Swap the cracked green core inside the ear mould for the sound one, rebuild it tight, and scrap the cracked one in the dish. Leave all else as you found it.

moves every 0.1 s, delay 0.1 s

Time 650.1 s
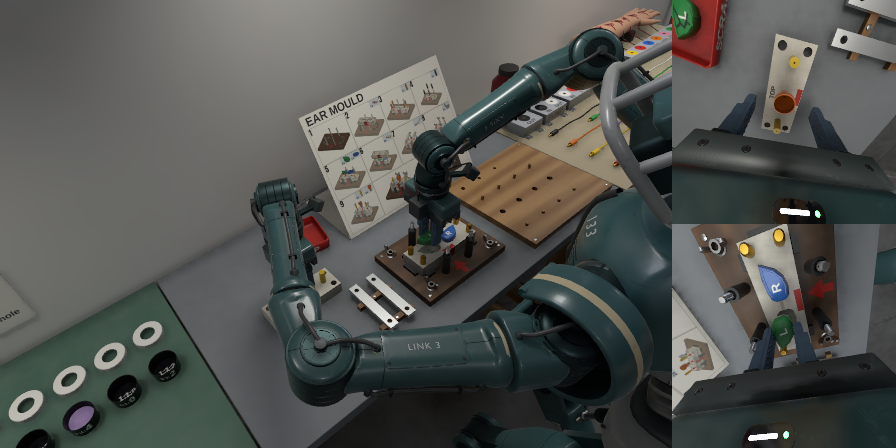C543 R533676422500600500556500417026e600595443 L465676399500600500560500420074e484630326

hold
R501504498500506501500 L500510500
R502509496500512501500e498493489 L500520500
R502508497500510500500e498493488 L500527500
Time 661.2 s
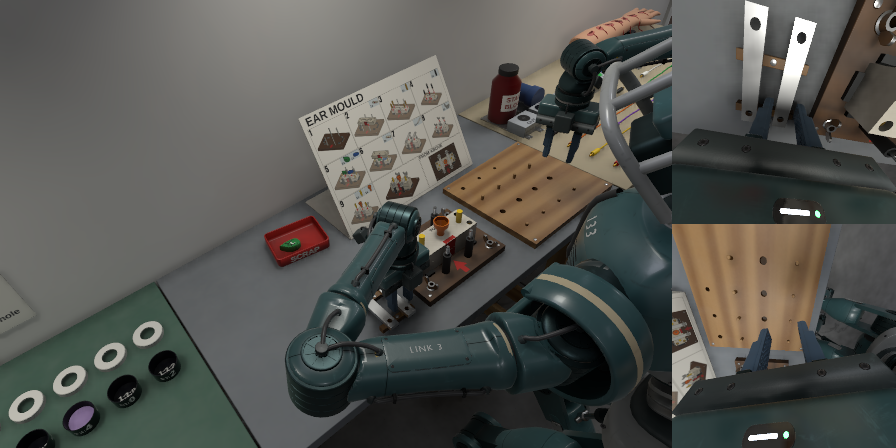C543 R607658460500600499582499442038e682601465 L514690392500600500580500560030e484630323

hold
L500500500501500500470
hold
hold
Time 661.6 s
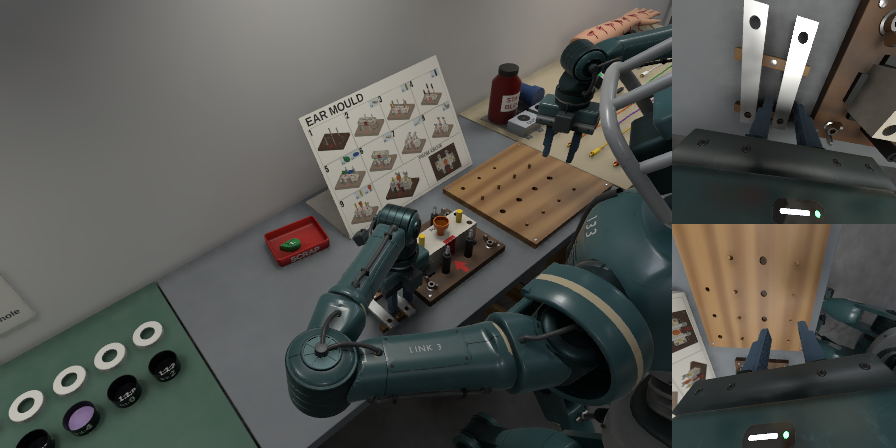C543 R607658460500600499582499442038e682601465 L514690392500600500580500561025e484630323

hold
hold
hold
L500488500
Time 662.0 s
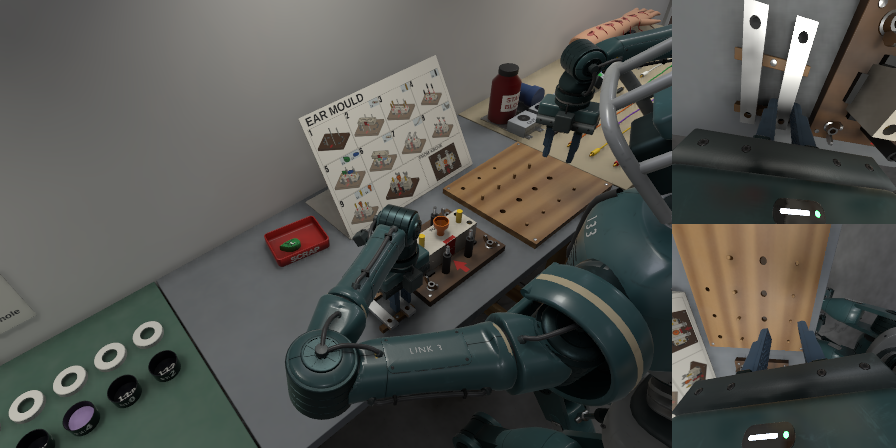C543 R607658460500600499582499442038e682601465 L514690392500600501580500561019e484630323

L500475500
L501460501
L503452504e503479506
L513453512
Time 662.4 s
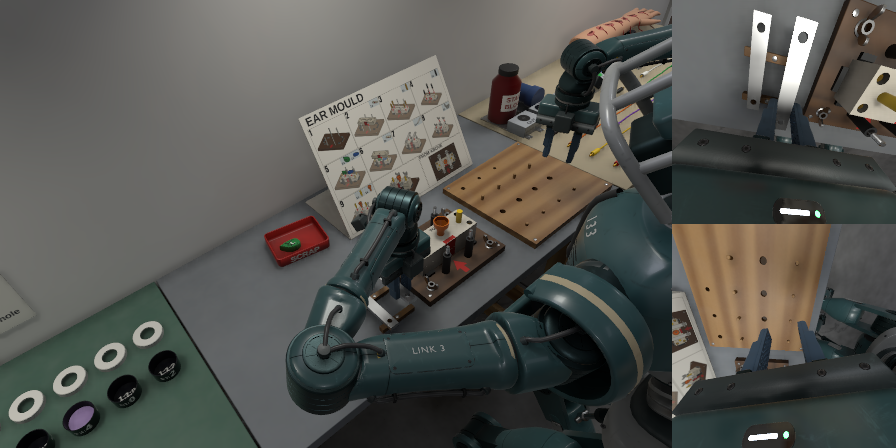C543 R607658460500600499582499442038e682601465 L515675393500600501579500561020e485624323

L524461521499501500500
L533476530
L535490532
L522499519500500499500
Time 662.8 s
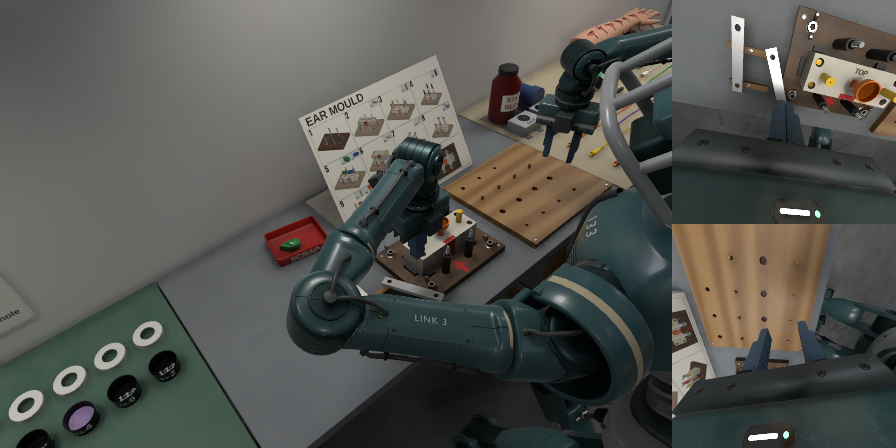C543 R607658460500600499582499442038e682601465 L527664404499600500580501560000e487615340

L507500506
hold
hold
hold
